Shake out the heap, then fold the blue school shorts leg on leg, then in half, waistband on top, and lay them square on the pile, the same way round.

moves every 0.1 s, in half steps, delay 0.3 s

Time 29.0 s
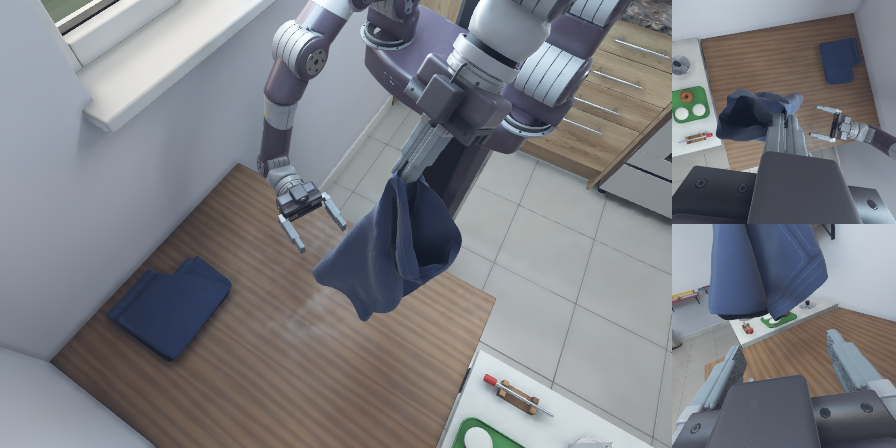C558 R499682357553504415415500447094e488617426 L525592331460587470440500580002e595535400

R502476501e500482500 L501476503e498476499
R501460503e500466500 L503460502e498460499
R501450503e500454500 L503448502e498452499
R502442501e500448500 L502442504e498450499
R502440501e500446500 L501440503e498452499
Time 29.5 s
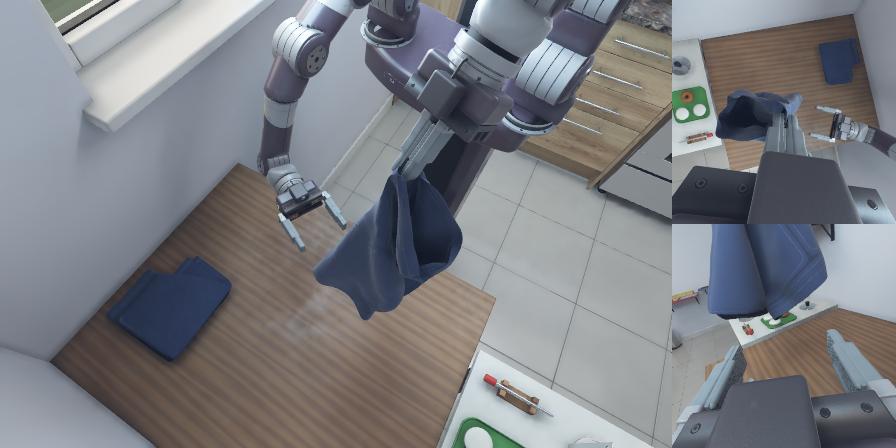C558 R499680357552504415415500447094e488615426 L525590331460587470440500580002e595533400

R501446503e498450499 L501446503e498454499
R501456503e498460499 L502456501e498456499
R502470501e498474499 L502468501e498458499
R502484501 Le498476499
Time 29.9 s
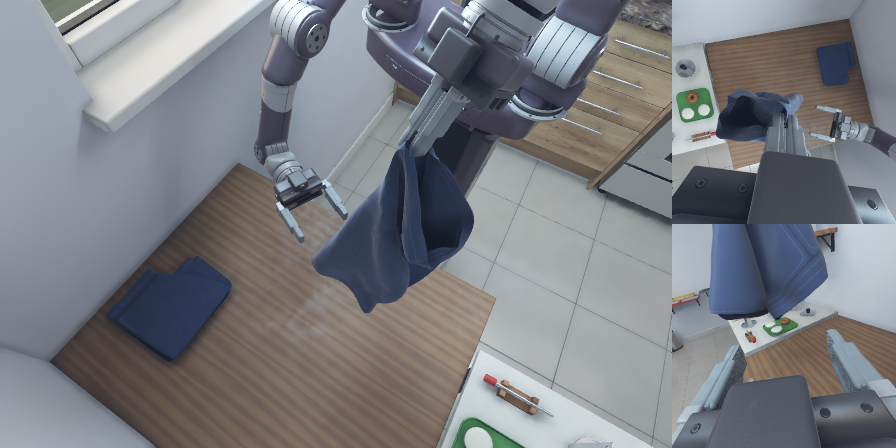C558 R499668357552504415415500448094e488603427 L525578331460587470440500580002e595523400

hold
hold
hold
L502496504
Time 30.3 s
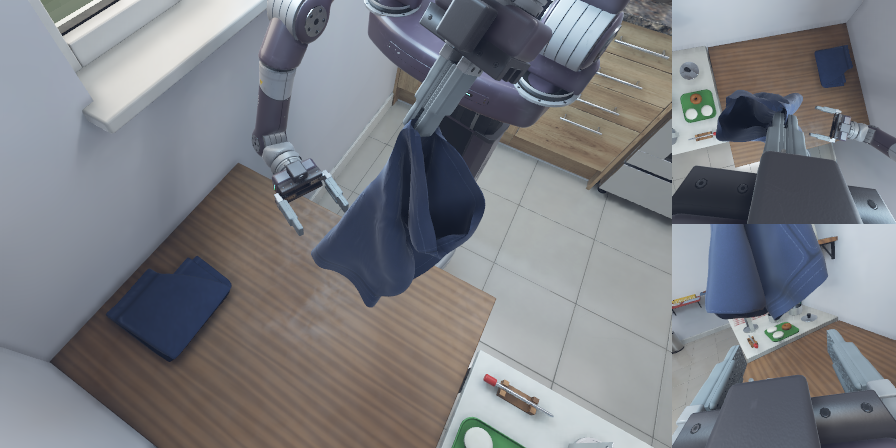C558 R499662357553504415415500447094e488597426 L525572331460587470440500580002e594514400

hold
hold
R502500504498500499500 L501496503497502498500
R504502505497500498500 L501496503495508497500
R506504506495500497500 L501498503493514496500
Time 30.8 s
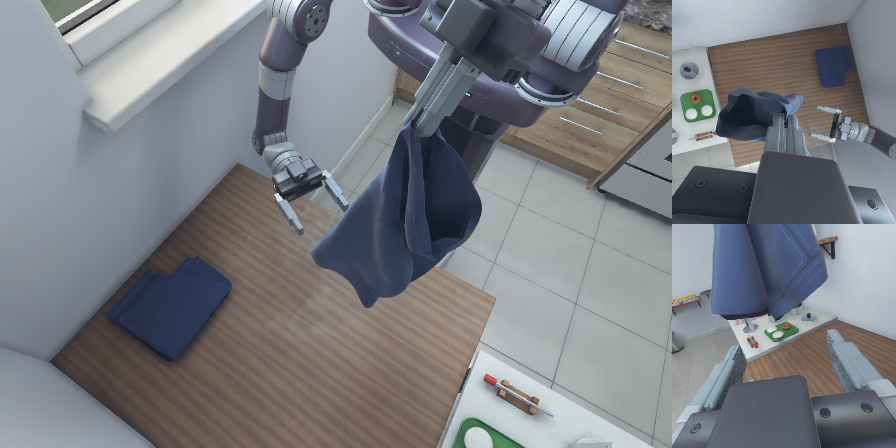C558 R499662357552504415415500448094e488597426 L525572331460587470440500580002e595515400

R506504506495500497500 L502498504493516496500
R508504507495500497500 L502496504491518495500
R508504507495500497500 L500496504490520494500
R509508505493500496500 L500498504489520491500
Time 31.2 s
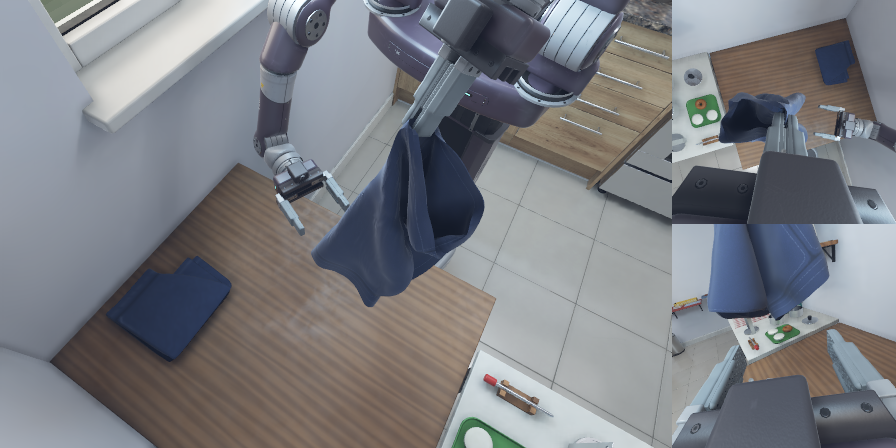C558 R500663358553500415415500447094e488600427 L525572331460587470447505585002e595515400

R508508507493500496500 L501498503489522491500
R509508508493500496500 L501496503489524491500
R509508508493500496500 L500496504488524493500
R511508509491500495500 L500498504488526493500
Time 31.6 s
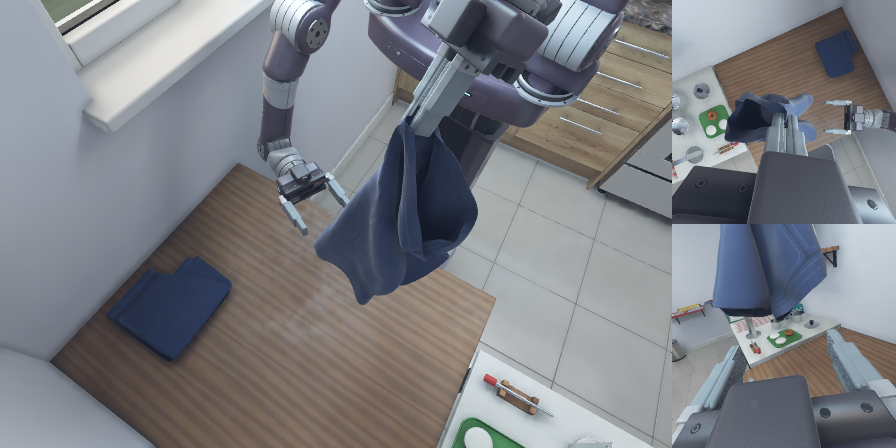C558 R501665358553496415415500447094e488603427 L525572331460587470459513590002e595515400

R511508509491500495500 L501498505487526490500
R509508508491500495500 L501498503487526490500
R509510508493500496500 L501496503487528490500
R509510508493500496500 L501498503487528490500
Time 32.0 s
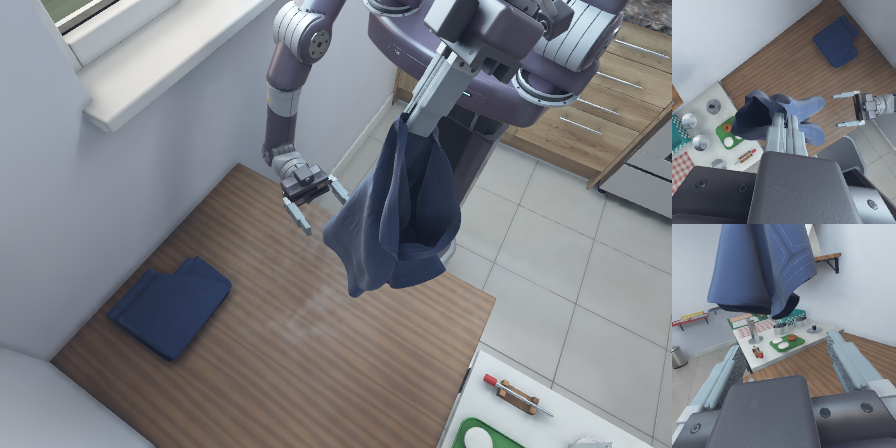C558 R503667360552489416415499447094e489608427 L525572331460587470478523595002e595515400

R510510510492500493500 L500498504486526492500
R510508510492500493500 L500498504486526492500
R511508509491500495500 L500496504487526490500
R509508508491500495500 L501496503487526490500
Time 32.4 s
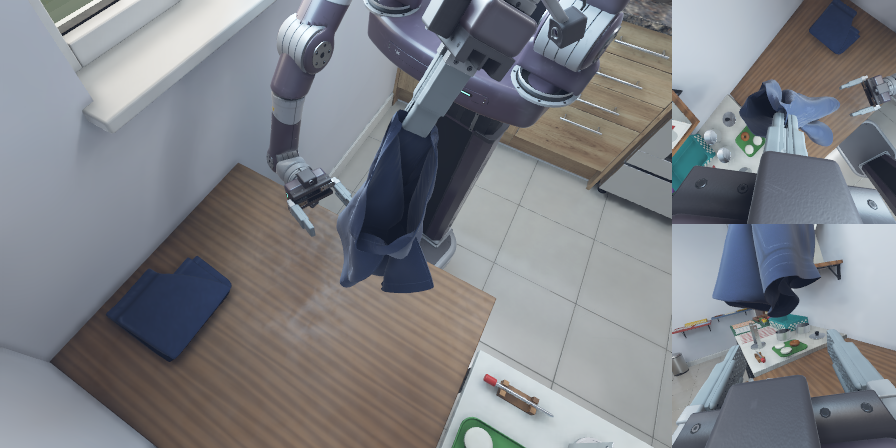C558 R505669361552483416415499447094e490614427 L524572332460587470499532595002e594515400

R508510509493500496500 L501498503489526491500
R508510509493500496500 L501498503488524493500
R508508507493500496500 L500496504488524493500
R508506507493500496500 L501496505489522491500
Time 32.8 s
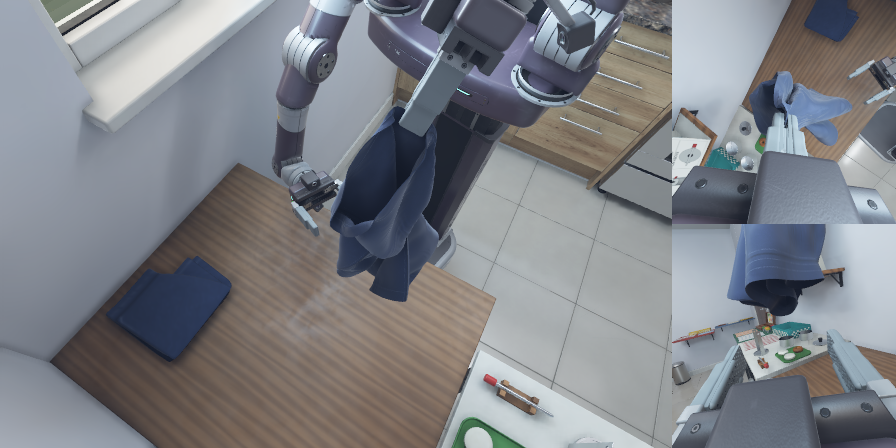C558 R507672363552475418415500447094e493622428 L524572332460587470522541589002e594515400

R508506507493502496500 L502496504491522492500
R508506507495502497500 L501498503490520494500
R508506507495500497500 L501498503491518495500
R506506506495500497500 L501498503491516495500
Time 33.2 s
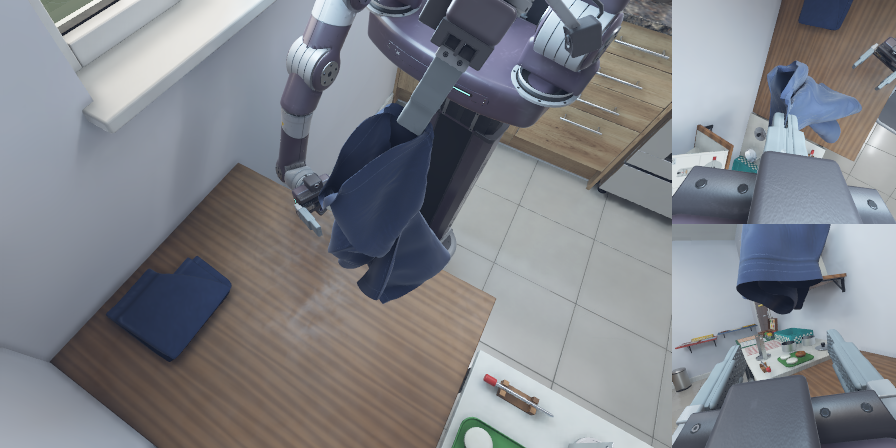C558 R508673364551471419415500447094e494626429 L524572332460587470537545581002e594515400

R506504506495500497500 L501496503493514496500
R504502505 L501496503495510497500
hold
L502498504
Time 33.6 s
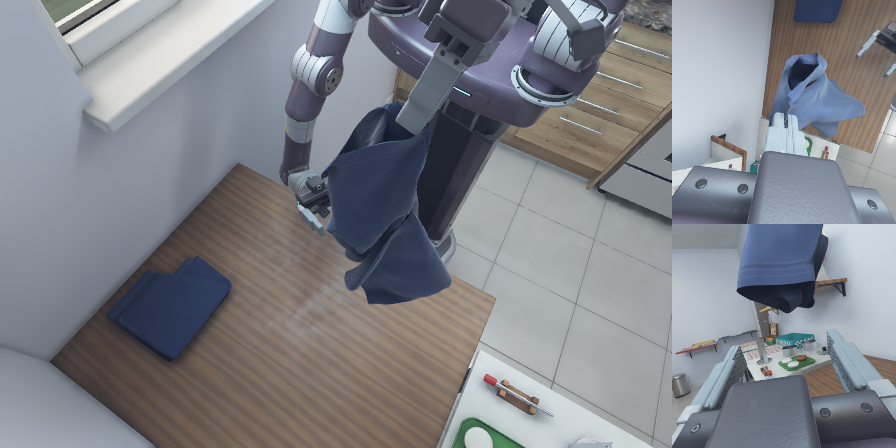C558 R509675365550466420415500447094e496630429 L524572332460586470549548573002e594515400

hold
hold
hold
hold
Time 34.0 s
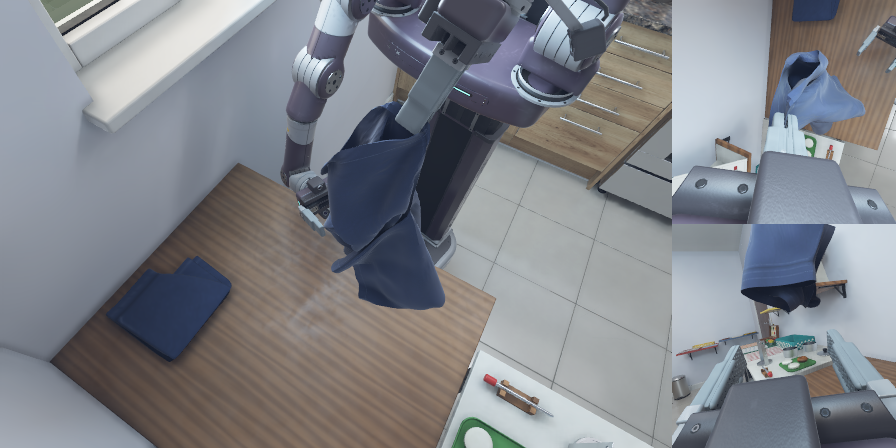C558 R510675365550465420415500447094e496631430 L524572332460586470551549571002e594515400

L501496503
hold
hold
hold
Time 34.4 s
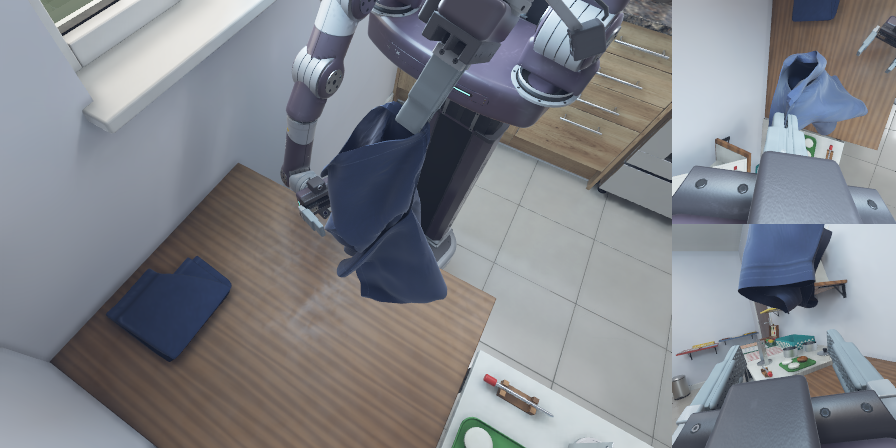C558 R510675365550465420415500447094e496631430 L524572332460586470551549571002e594515400

hold
hold
hold
hold
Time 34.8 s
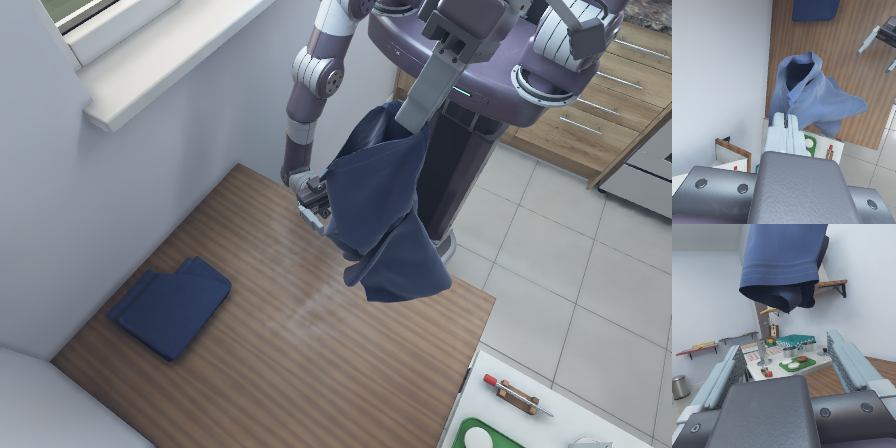C558 R510675365550465420415500447094e496631430 L523572332460586470551549571002e594515400

hold
hold
hold
hold
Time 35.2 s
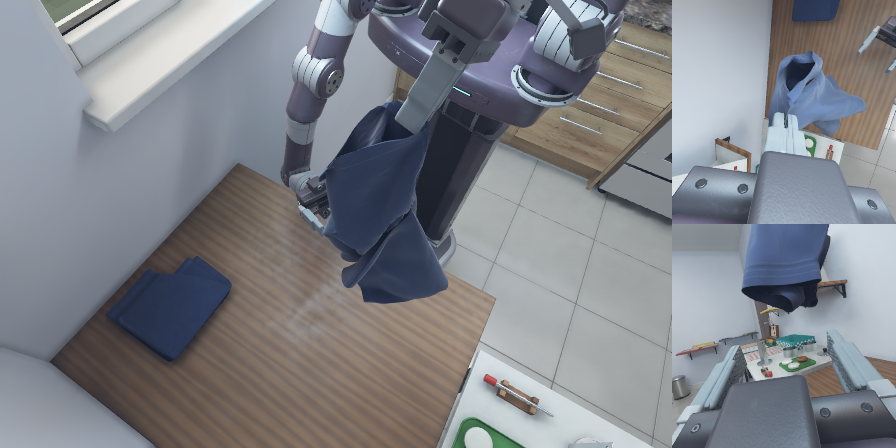C558 R510675365550465420415500447094e496631430 L523572332460586470551549571002e594515400

hold
hold
hold
hold
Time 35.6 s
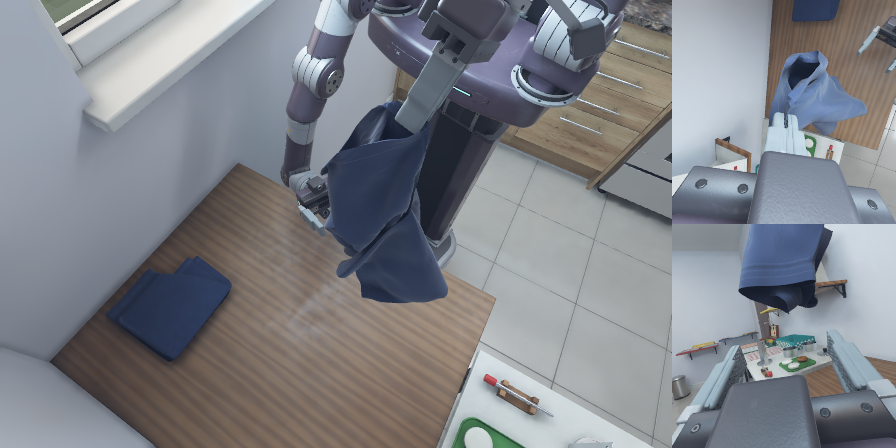C558 R510675365550465420415500447094e496631430 L523572332460586470551549571002e594515400

hold
hold
hold
hold
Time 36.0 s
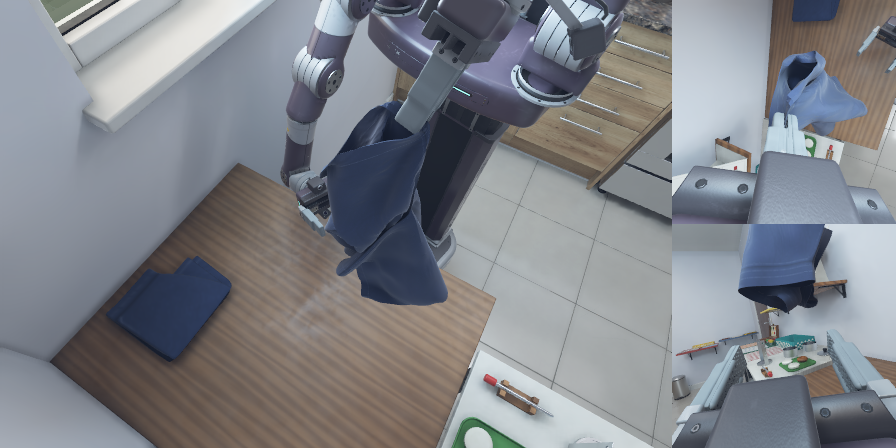C558 R510675365550465420415500447094e496631430 L523572332460586470551549571002e594515400

hold
hold
hold
hold
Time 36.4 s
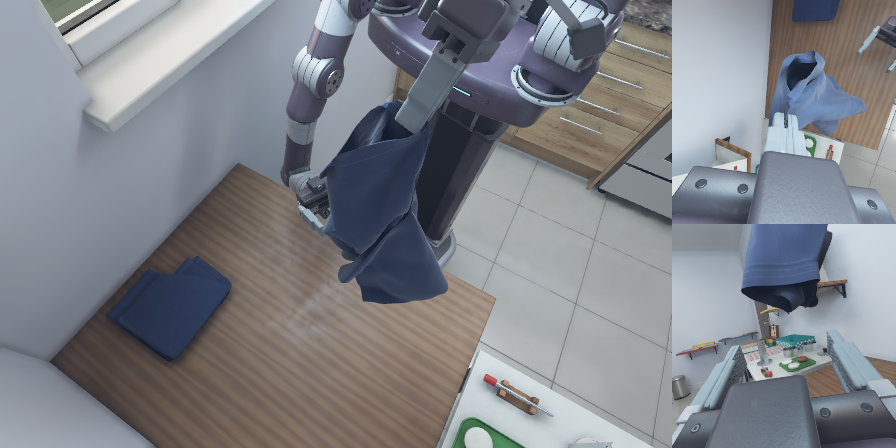C558 R510675365550465420415500447094e496631430 L523572332460586470551549571002e594515400

hold
hold
hold
hold
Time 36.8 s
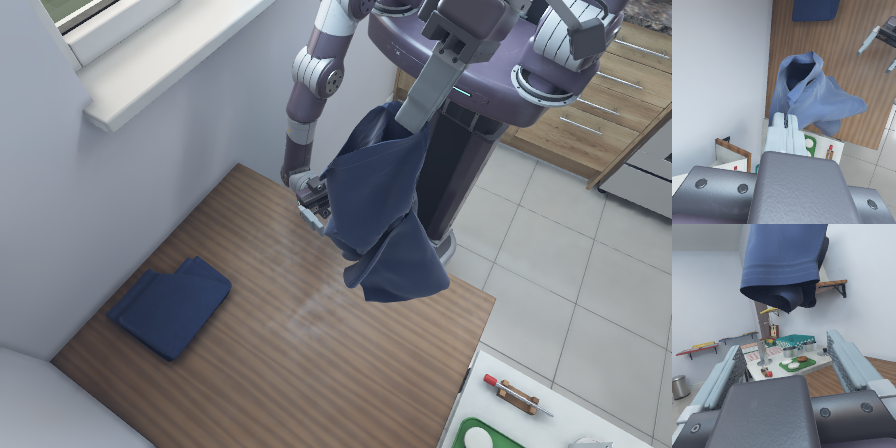C558 R510675365550465420415500447094e496631430 L523572332460586470551549571002e594515400

hold
hold
hold
hold
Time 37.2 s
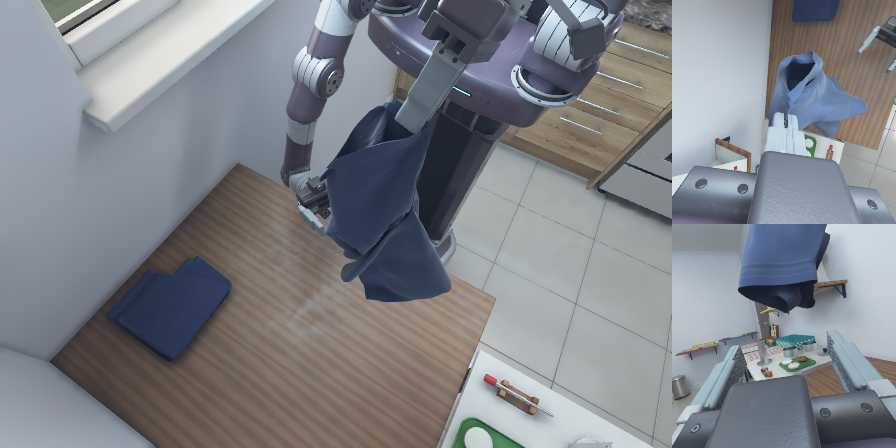C558 R510675365550465420415500447094e496631430 L523572332460586470551549571002e594515400

hold
hold
hold
hold
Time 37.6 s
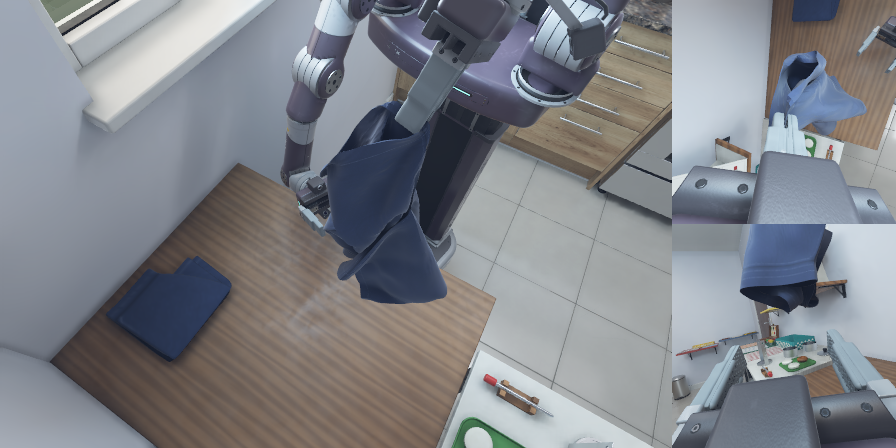C558 R510675365550465420415500447094e496631430 L523572332460586470551549571002e594515400

hold
hold
hold
hold
hold
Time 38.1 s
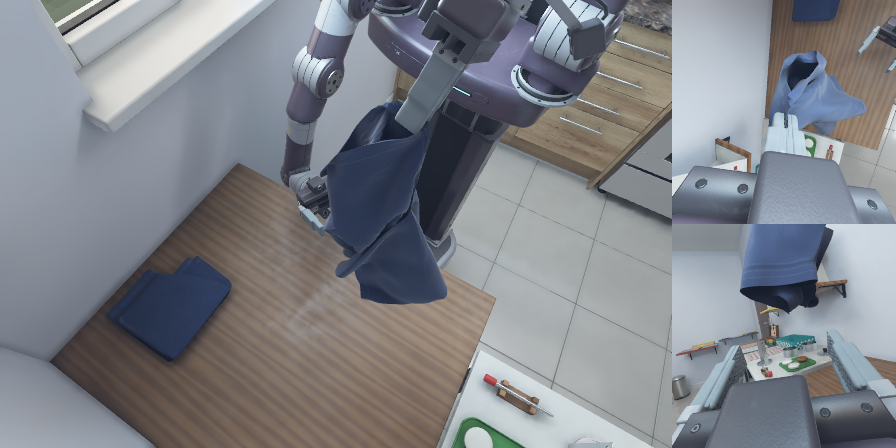C558 R510675365550465420415500447094e496631430 L523572332460586470551549571002e594515400

hold
hold
hold
hold
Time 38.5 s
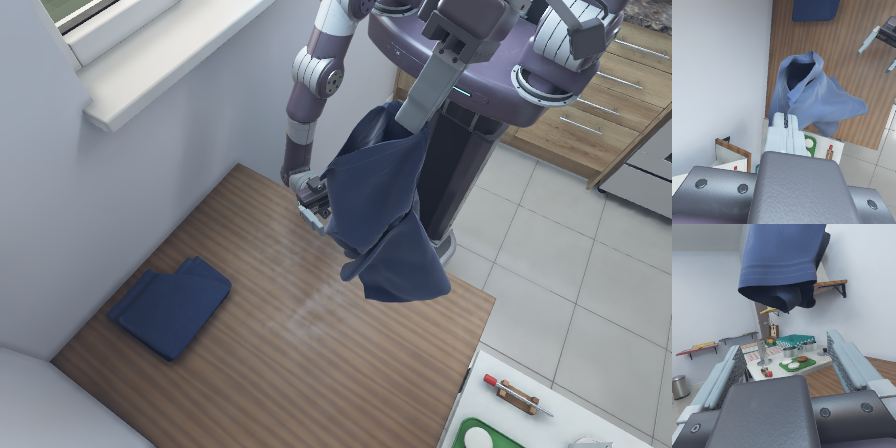C558 R510675365550465420415500447094e496631430 L523572332460586470551549571002e594515400

hold
hold
hold
hold
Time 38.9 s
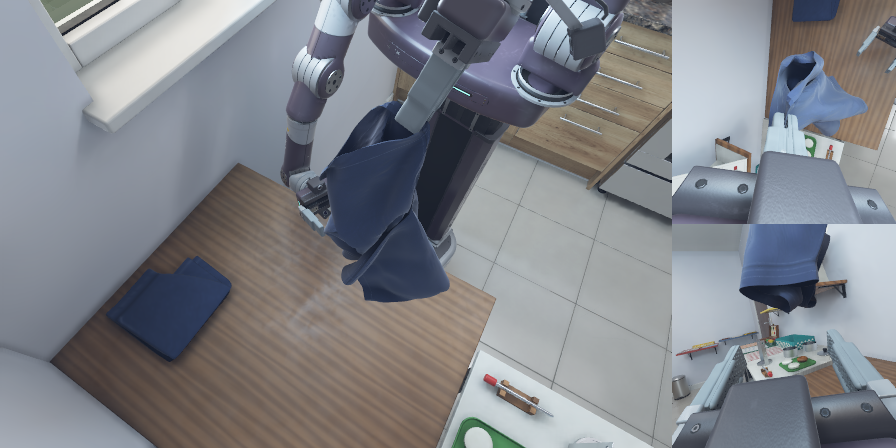C558 R510675365550465420415500447094e496631430 L523572332460586470551549571002e594515400

hold
hold
hold
hold
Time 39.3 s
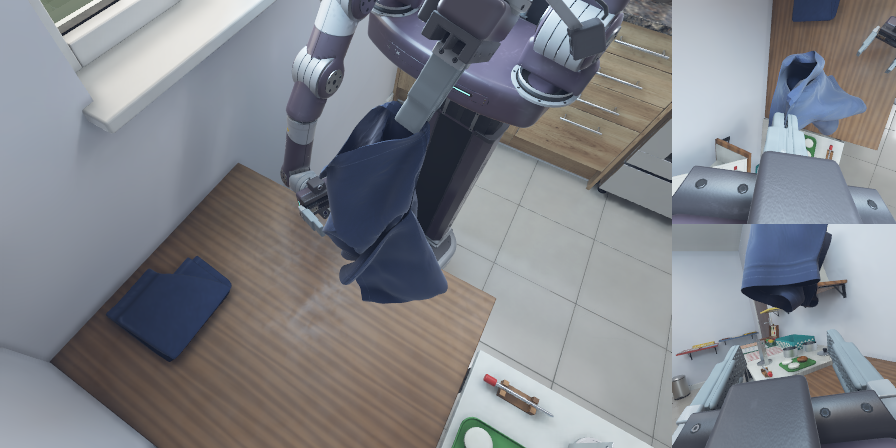C558 R510675365550465420415500447094e496631430 L523572332460586470551549571002e594515400

hold
hold
hold
hold
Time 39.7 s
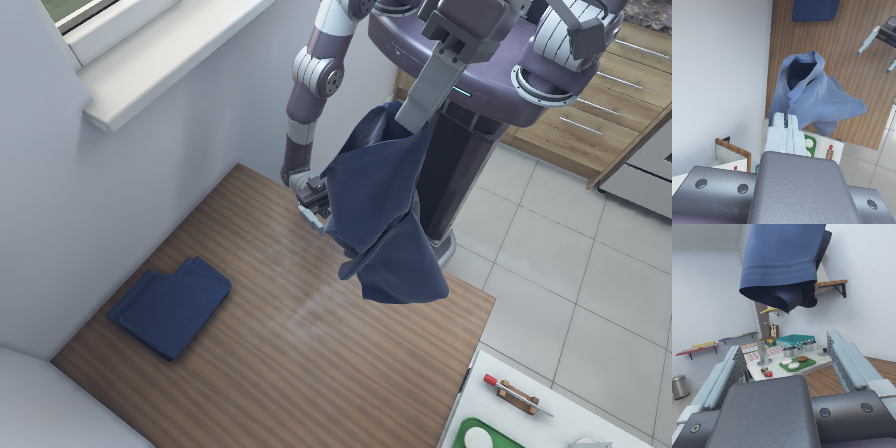C558 R510675365550465420415500447094e496631430 L523572332460586470551549571002e594515400

R506496497500506500500
R512496491498510499500
R517494487498514499500
R521494484498518499500
R523494483498520499500
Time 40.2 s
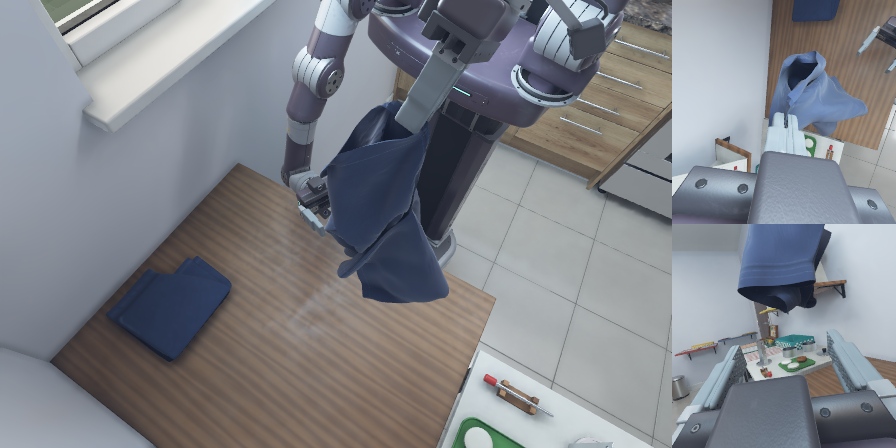C558 R510675365548465420414500448094e497631429 L523572332460586470551549571002e594515400

R523494483498522499500
R524494482498524499500
R526494483498524499500
R527494481497524501500
